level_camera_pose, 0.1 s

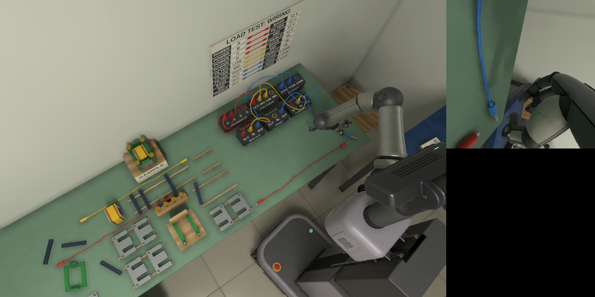R 578 1282 651, 63 69 -35, 51 -2 86, 10, tips 15 24 90, 15 56 92, 5 37 62, -8 33 55. Base. Camera 1329, 1 92 40, 100 -1 0
R645820413563569465551498586010t500500500i500500500m500500500r500500500 B500500500

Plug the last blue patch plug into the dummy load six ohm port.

R645821413562569464552498585010r500500499
